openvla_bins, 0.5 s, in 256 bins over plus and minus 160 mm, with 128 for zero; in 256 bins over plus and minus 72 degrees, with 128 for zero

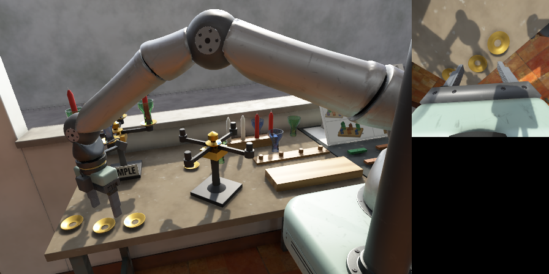R -264 185 691, 9 91 40, 85 15 -51, 78. Base. Camera 488, -7 -91 -40

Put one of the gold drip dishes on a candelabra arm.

120 140 127 128 125 127 182 128 128 128
